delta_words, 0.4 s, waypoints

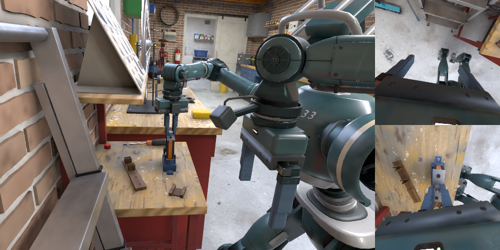R -43 299 816, 0 100 0, 91 0 41, 17. L 130 218 327, 0 100 0, -14 0 99, 110. Base. Camera 444, 2 32 95, 100 -6 0

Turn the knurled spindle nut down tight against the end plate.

R left 1 away 1 cw 41 open 10 L right 0 B500500500
